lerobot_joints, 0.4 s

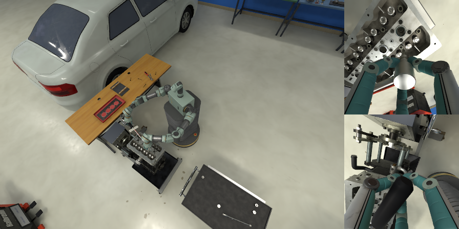R joints 82 24 -51 72 112 -140 -93, 658 -217 1012, 25 -3 -97, -97 -4 -25, 4, tips 0 -10 146, 9 5 147, -9 5 147. L joints 107 26 -98 69 130 -108 -11, 641 192 1034, 17 5 -98, -5 100 4, 15, tips 0 21 146, 12 -5 145, -12 -6 145. Torso joints 323. Base. Camera 624 771 2515, -25 -43 -87, -78 62 -9
{"right_j1.pos": 81.5, "right_j2.pos": 24.2, "right_j3.pos": -51.4, "right_j4.pos": 72.0, "right_j5.pos": 111.9, "right_j6.pos": -140.1, "right_j7.pos": -93.1, "right_grip.pos": 3, "right_thumb_x.pos": 0.0, "right_thumb_y.pos": -10.0, "right_thumb_z.pos": 146.0, "right_index_x.pos": 9.0, "right_index_y.pos": 5.3, "right_index_z.pos": 146.8, "right_middle_x.pos": -8.8, "right_middle_y.pos": 5.3, "right_middle_z.pos": 146.7, "left_j1.pos": 106.7, "left_j2.pos": 25.6, "left_j3.pos": -98.3, "left_j4.pos": 68.9, "left_j5.pos": 129.9, "left_j6.pos": -108.0, "left_j7.pos": -10.5, "left_grip.pos": 11, "left_thumb_x.pos": 0.0, "left_thumb_y.pos": 20.8, "left_thumb_z.pos": 145.6, "left_index_x.pos": 11.8, "left_index_y.pos": -4.8, "left_index_z.pos": 145.4, "left_middle_x.pos": -12.1, "left_middle_y.pos": -5.6, "left_middle_z.pos": 145.1, "t1.pos": 322.8, "forward.pos": 0.0, "left.pos": 0.0, "turn_left.pos": 0.0}

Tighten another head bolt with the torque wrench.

{"right_j1.pos": 81.7, "right_j2.pos": 24.2, "right_j3.pos": -51.4, "right_j4.pos": 72.0, "right_j5.pos": 112.1, "right_j6.pos": -140.2, "right_j7.pos": -92.9, "right_grip.pos": 0, "right_thumb_x.pos": -1.0, "right_thumb_y.pos": -7.1, "right_thumb_z.pos": 145.4, "right_index_x.pos": 9.0, "right_index_y.pos": 5.3, "right_index_z.pos": 146.2, "right_middle_x.pos": -7.5, "right_middle_y.pos": 0.4, "right_middle_z.pos": 145.1, "left_j1.pos": 106.9, "left_j2.pos": 25.5, "left_j3.pos": -98.3, "left_j4.pos": 68.8, "left_j5.pos": 130.1, "left_j6.pos": -108.2, "left_j7.pos": -10.4, "left_grip.pos": 18, "left_thumb_x.pos": 1.0, "left_thumb_y.pos": -14.3, "left_thumb_z.pos": 122.5, "left_index_x.pos": -20.2, "left_index_y.pos": 18.2, "left_index_z.pos": 113.4, "left_middle_x.pos": 13.0, "left_middle_y.pos": 17.3, "left_middle_z.pos": 122.1, "t1.pos": 322.9, "forward.pos": -4.2, "left.pos": 14.5, "turn_left.pos": 0.0}
